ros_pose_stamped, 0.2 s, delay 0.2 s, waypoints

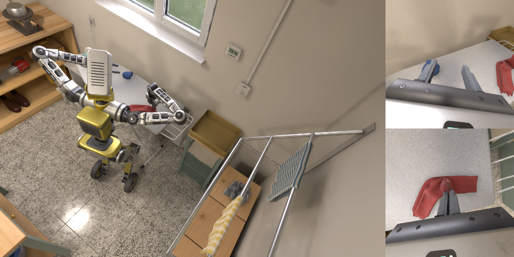R 288 -246 975, 11 -2 -99, -35 -94 -2, 3. L 437 142 1058, 63 -64 -44, -75 -65 -14, 60. Base. Camera -681 -676 2195, 60 6 -80, 33 -93 18
right_pose: {position: {x: 0.2879, y: -0.2464, z: 0.9753}, orientation: {x: 0.982, y: -0.178, z: 0.057, w: 0.002}}
right_gripper: {position: 0.0026}
left_pose: {position: {x: 0.4370, y: 0.1423, z: 1.0577}, orientation: {x: 0.755, y: -0.386, z: 0.504, w: 0.165}}
left_gripper: {position: 0.0600}
base: {forward: 0.0000, left: 0.0000, turn_left: 0.000}

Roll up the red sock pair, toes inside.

right_pose: {position: {x: 0.2782, y: -0.2587, z: 0.9633}, orientation: {x: 0.977, y: -0.209, z: 0.040, w: -0.003}}
right_gripper: {position: 0.0000}
left_pose: {position: {x: 0.4372, y: 0.1428, z: 1.0575}, orientation: {x: 0.754, y: -0.386, z: 0.505, w: 0.165}}
base: {forward: 0.0000, left: -0.0001, turn_left: 0.000}
